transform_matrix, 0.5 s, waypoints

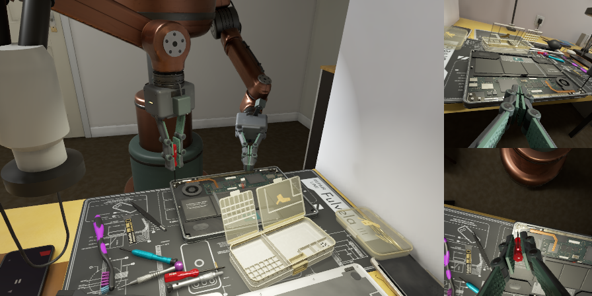R 258 -375 87, 0 0 -100, 41 91 1, 12. L 403 -226 34, 24 -91 -33, -97 -26 0, 0. Camera 570 -888 422, -31 84 -45, 93 36 3
right matrix: -0.912 0.411 0.005 0.258 0.411 0.912 0.005 -0.375 -0.003 0.006 -1.000 0.087; gripper: 0.012
left matrix: 0.089 -0.966 0.243 0.403 -0.317 -0.258 -0.913 -0.226 0.944 0.004 -0.329 0.034; gripper: 0.000

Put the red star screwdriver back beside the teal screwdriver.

right matrix: -0.405 0.914 -0.004 0.337 0.914 0.405 0.001 -0.330 0.003 -0.003 -1.000 0.137; gripper: 0.000
left matrix: 0.073 -0.966 0.249 0.407 -0.305 -0.260 -0.916 -0.222 0.950 -0.009 -0.313 0.054; gripper: 0.025
